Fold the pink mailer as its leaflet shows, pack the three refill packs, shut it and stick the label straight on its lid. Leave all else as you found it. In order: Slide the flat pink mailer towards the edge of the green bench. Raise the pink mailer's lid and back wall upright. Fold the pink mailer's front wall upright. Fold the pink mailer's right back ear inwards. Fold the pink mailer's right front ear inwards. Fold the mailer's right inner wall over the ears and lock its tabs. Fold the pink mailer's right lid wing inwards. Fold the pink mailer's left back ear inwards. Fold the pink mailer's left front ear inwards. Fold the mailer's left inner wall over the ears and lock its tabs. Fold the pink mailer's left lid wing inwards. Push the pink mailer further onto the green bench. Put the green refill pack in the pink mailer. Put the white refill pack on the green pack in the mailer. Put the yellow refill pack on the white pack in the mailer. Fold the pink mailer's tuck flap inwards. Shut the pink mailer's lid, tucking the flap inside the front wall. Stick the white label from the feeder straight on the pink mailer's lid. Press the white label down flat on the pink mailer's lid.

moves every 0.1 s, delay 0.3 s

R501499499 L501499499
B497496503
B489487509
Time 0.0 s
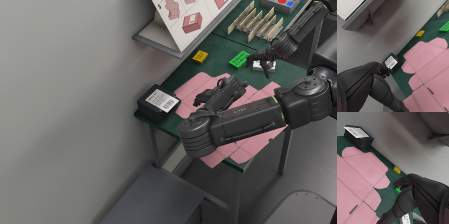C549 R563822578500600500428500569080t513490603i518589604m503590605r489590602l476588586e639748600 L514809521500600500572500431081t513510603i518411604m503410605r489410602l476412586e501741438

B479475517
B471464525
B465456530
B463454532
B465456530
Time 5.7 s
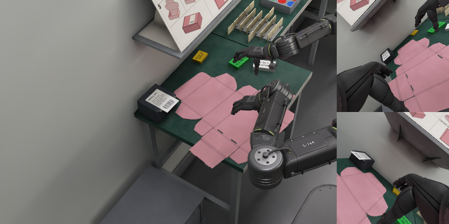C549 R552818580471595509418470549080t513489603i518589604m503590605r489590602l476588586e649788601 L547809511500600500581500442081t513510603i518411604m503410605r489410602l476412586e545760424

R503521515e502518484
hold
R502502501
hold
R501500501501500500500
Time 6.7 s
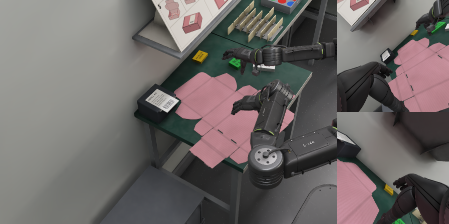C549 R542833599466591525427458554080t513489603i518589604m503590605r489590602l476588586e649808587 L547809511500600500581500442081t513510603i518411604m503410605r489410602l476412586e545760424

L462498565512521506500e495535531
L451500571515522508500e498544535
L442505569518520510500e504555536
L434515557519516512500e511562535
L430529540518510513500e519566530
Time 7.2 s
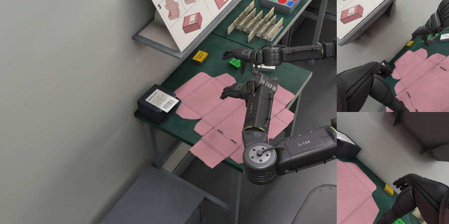C549 R542833599466591526427458554080t513489603i518589604m503590605r489590602l476588586e649808587 L539809527498600507570507429081t513510603i518411604m503410605r489410602l476412586e544767431

L431543519514504514500e524563525
L439554502510499512500e527557519
L452556490506496510500e526547514
L467546487504495507500e521534509
L482529489502496505500e514520505
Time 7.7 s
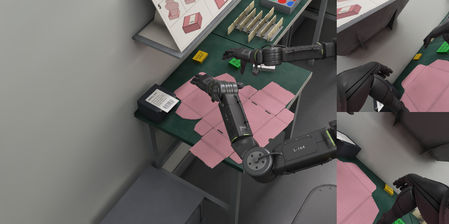C549 R542833599466591526427458554080t513489603i518589604m503590605r489590602l476588586e649808588 L511816550488594531549533420081t513510603i518411604m503410605r489410602l476412586e548791445

L493514494
hold
hold
hold
hold
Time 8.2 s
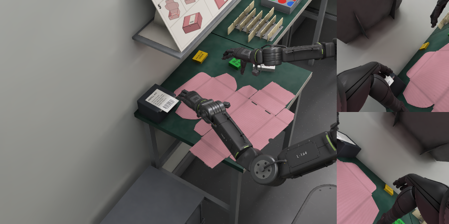C549 R542833599466591526427458554080t513489603i518589604m503590605r489590602l476588586e649808588 L497833547478591536549542424081t513510603i518411604m503410605r489410602l476412586e555804449

hold
L502498500
L503498499
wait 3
L501499500
hold
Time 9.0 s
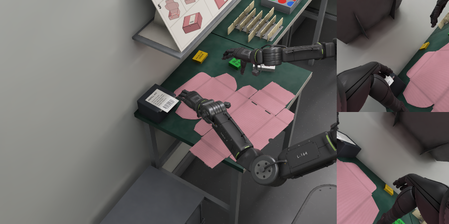C549 R542833599466591526427458554080t513489603i518589604m503590605r489590602l476588586e649808587 L497833547477591536549542424081t513510603i518411604m503410605r489410602l476412586e556804449

R502504499t500505501i500495501m500495500r500495500l500497502 L501503500t500495501i500505501m500506500r500506500l500504502
R502511498 L502511499t500489501i500511501m500511500r500511500l500508504
R503518498i500494501m500495500r500495500l500497502 L503518499t500489501i500513501m500512500r500512500l500508504
R503521498t500504500i500496500m500495500r500495500l500496502 L503521499t500488500i500511500m500512500r500512500l500506503
R502521497t500513502i500494501m500497500 L502521499t500489501i500504501m500503500r500506500l501505502
R502518497t500503500i500499500r500499500l500499500 L502519500t500499500i500500499m500501500r500501500l501500500
R502516497t500510501i500496500m500497500r500499500l500499500 L502517500t500498500i500500499m500501500r500501500l500503501
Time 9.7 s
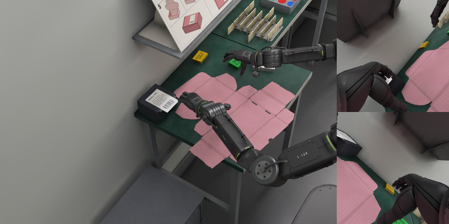C549 R542836599466591526428458554077t513494604i518584605m503585605r490585602l476585587e649809587 L497836547477591536549542424067t513501605i518422606m503420605r490420602l476419589e556805449

R502513498t500496499i500502499m500499500 L502515500t501481497i500510499m500507499l500503501
R502511498l501498501 L501512502t500500499i500502500m500502500r500502500l500501500
R502510497 L498510505t500504500m500501500l500502500
R501508497i500501500 L495508508
R501507498 L494508509
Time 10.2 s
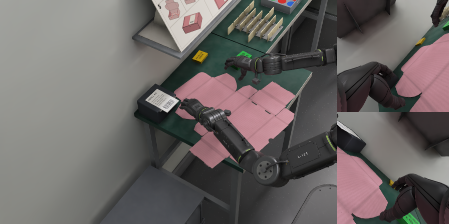C549 R542844598466591526427458554063t513504605i518578606m503580605r490581602l476581589e650812584 L497844547477591536549542424049t513489605i518428605m503427605r490426602l477424591e558807450

R500506499l500501500 L495507508
R501506499 L497506505
R500506499l500501500 L500506502
R500506499 L501506500
R500505499 L502505500
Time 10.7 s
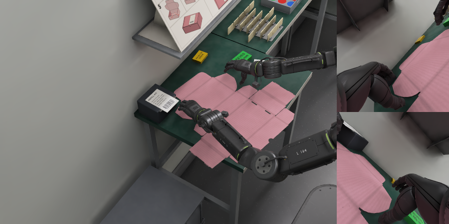C549 R542848597466591526427458554070t513498604i518581605m503581605r490581602l477580589e650813582 L495849550477591536549542424052t513493605i518428605m503428605r490427602l477426591e558807455

hold
hold
R500503501t501498500 Lt500502500
hold
Rt501497500 Lt500503500
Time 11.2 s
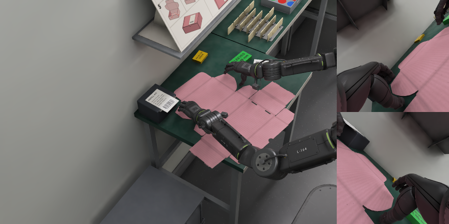C549 R542850597466591525427458554069t512499605i518581605m503581605r490581602l477581589e650814581 L495851550477591536549542424051t512492605i518428605m503428605r490427602l477426591e558807457

R498503497t502497500 L503503502
R493501491 L507501505
R492501487e490500494 L512501507t501503500
R494500486t505496500 L516500507500499500500t503504500
R501500492501498500500t506496499 L521500503500497500500
R509500498501495500500t506496499 L527500498500494500500t504504500
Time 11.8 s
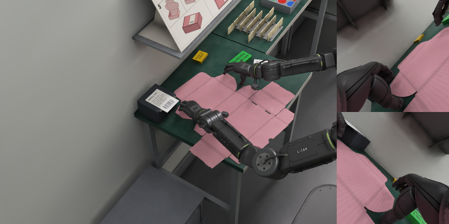C549 R541850595467591525427458554069t509499605i518581605m503581605r490581602l477581589e649814581 L496851551477591535549542424051t510492604i518428605m503428605r490427602l477426591e558807457

R514501504500492501500t505496499 L532500494500491500500
R517500506500490501500 L534500492500490501500
R518500507500489501500 L534500491500489501500t502504500
R518501506500489500500t498497500 L533501492500489501500
R517501505500489500500t497498500 L533501492500489500500
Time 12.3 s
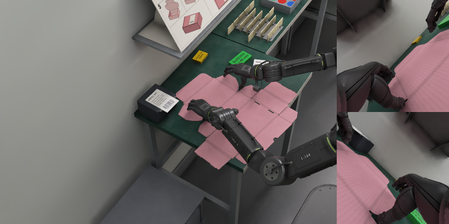C549 R542850593465591524424458550070t517498604i518581605m503581605r490581602l477581589e650814582 L506851551475591533554542427052t513493604i518428605m503428605r490427602l477426591e565815455

R517501504500490500500t496498500 L533501492500489500500
R514501503500491500500t495498499 L527501493500491500500t501504500
R509501502t495498499 L517501495500494500500
Rt496498499
hold
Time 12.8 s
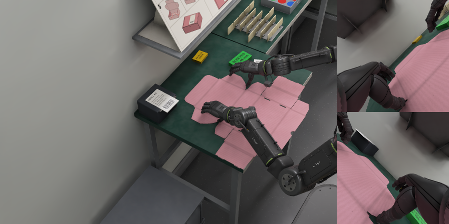C549 R548850595462591518418458538071t516497605i518581605m503581605r490581602l477581589e659811589 L518850548470591530564542435053t513493604i518428605m503428605r490427602l477426591e581826453

Rt497498500 L501501499
Lt500503500
R502501498t497498500 L504501497500499500500
R505501494500499500500t497498499 L509501492500498500500
R506501491500498500500 L511501488500497500500
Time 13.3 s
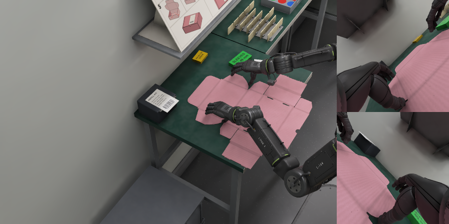C549 R550850595461591516416458534071t513497604i518581605m503581605r490581602l477581589e661810591 L522850547469591528567542439053t514494605i518428605m503428605r490427602l477426591e585828454

R507501491500497500500 L511500487500497501500t500505500e509504490
R506499495 L506499488
R505496499t501497499 L500496489500500500500
R506491504501501500500 L493492488500501500500t499504499
R508485507501503501500t502499500 L487486485500503500500
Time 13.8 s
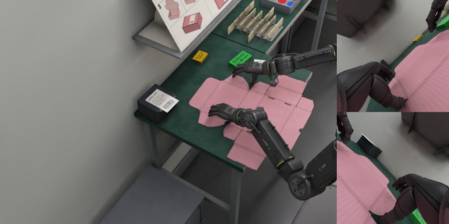C549 R552850593461591515415458533069t510499604i518581605m503581605r490581602l477581589e663810591 L525850544468591527569542441052t513493605i518428605m503428605r490427602l477426591e588830451

R508484508t502501501 L486485485t499499500
R506489505500502500500 L491489490t500497500
hold
L500498499
hold
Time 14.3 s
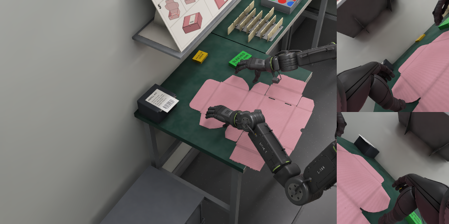C549 R555846595461590517416457534072t512496604i518581605m503581605r490581602l477581589e666809593 L521847538469591528567542439056t513496604i518428605m503428605r490427602l477426591e585828446

hold
hold
hold
R501499499 L500500499
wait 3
B499500500
B490500501
B475499502
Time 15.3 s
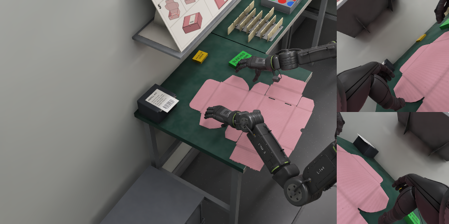C549 R555845595461591517416458535071t512497605i518581605m503581605r490581602l477581589e666809594 L520846538469591528567542439053t513494604i518428605m503428605r490427602l477426591e584827445

B462499503
B459499504
B467499503
hold
hold
